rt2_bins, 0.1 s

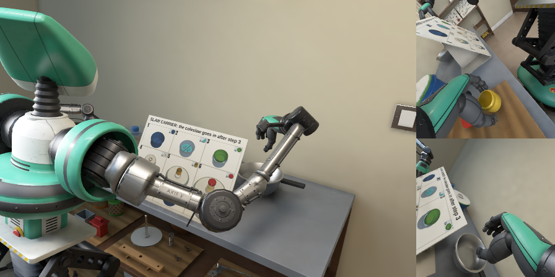R 526 -421 247, 29 34 -90, 57 69 44, 39, tips 15 20 125, 21 74 125, 4 74 125, -13 75 121, -27 77 109. L 390 213 41, -1 0 -100, -2 100 0, 63, tips 15 -8 125, 23 -86 126, 6 -85 125, -10 -40 66, -21 -39 60. Base. Camera -398 -788 617, 79 50 -35, 55 -84 5

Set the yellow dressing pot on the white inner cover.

0 128 128 128 128 128 128 150 128 128 128 128 128 128 128 128 128 128 128 128 128 128 128 128 128 128 128 128 128 111 128 128 128 128 128 128 128 128 128 128 128 128 128 128 128 128 128 128
